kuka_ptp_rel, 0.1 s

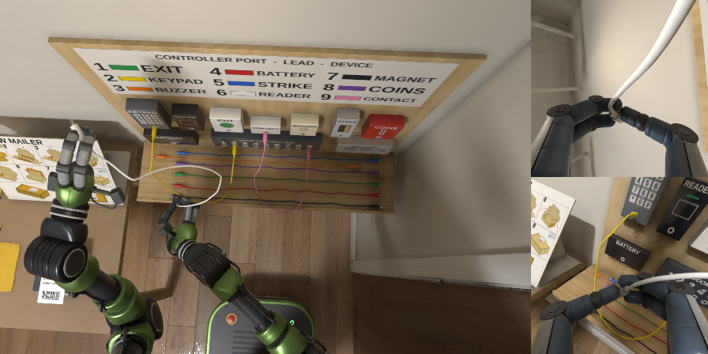R joints -48 10 93 16 -43 65, 553 240 200, 91 31 -29, 41 -82 39, 0, tips 0 -8 127, 12 7 130, -12 12 131. L joints 21 21 139 32 -67 -32, 586 272 683, 67 -34 66, 73 17 -66, 0, tips 0 8 129, 12 -6 129, -12 -11 130. Torso joints 691. Base. Camera 394 -37 1268, 22 3 -98, 5 -100 -2

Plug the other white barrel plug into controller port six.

R: PTP_REL {A1 0.97, A2 -1.73, A3 1.49, A4 -1.32, A5 -0.17, A6 -5.21}
L: PTP_REL {A1 -0.08, A2 -2.24, A3 -0.17, A4 0.12, A5 -0.18, A6 -2.44}
L: GRIP(0.4)
